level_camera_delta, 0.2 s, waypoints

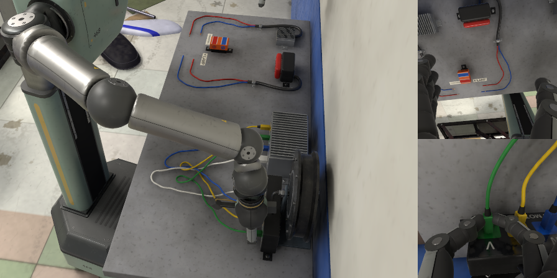R 119 998 611, 11 99 5, 9 -6 99, 6, tips 0 -11 143, 23 103 128, 0 12 146, -23 103 129. L 189 707 1290, 0 100 0, -35 0 -94, 126, tips 0 76 145, 23 -74 147, 0 -74 147, -23 -74 147. Base. Camera 1899, 1 73 68, 100 -1 0

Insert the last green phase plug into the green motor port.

R500500500500500500494t500499500i500500500m500499500r500499501 L500500500
